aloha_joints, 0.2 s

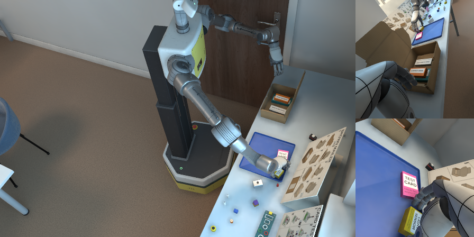R joints 69 56 -129 83 67 14 8, 619 -361 808, 8 -6 -99, 52 85 -1, 64, tips 12 11 134, 25 91 135, 6 91 136, -12 91 131. L joints 5 46 -15 119 64 -71 -28, 498 297 917, 0 0 -100, -49 87 0, 75, tips 11 -5 134, 25 -96 136, 7 -97 135, -11 -97 131. Torso joints 863. Base. Camera 620 -1324 2587, -29 54 -79, 94 29 -15
[0.088, 0.804, -0.268, 2.077, 1.121, -1.236, -0.492, 0.73, 0.011, -0.005, 0.134, 0.025, -0.096, 0.136, 0.007, -0.097, 0.135, -0.011, -0.097, 0.131, 1.203, 0.985, -2.257, 1.457, 1.174, 0.242, 0.131, 0.62, 0.012, 0.011, 0.134, 0.025, 0.091, 0.135, 0.006, 0.091, 0.136, -0.012, 0.091, 0.131, 0.863, 0.000, 0.000, 0.000]

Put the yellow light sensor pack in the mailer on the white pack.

[0.087, 0.804, -0.267, 2.077, 1.121, -1.236, -0.492, 0.73, 0.011, -0.006, 0.134, 0.025, -0.096, 0.136, 0.007, -0.097, 0.135, -0.011, -0.097, 0.131, 1.202, 0.987, -2.255, 1.459, 1.174, 0.240, 0.128, 0.53, 0.013, 0.017, 0.135, 0.025, 0.086, 0.135, 0.006, 0.086, 0.136, -0.012, 0.086, 0.131, 0.863, 0.000, 0.000, 0.000]
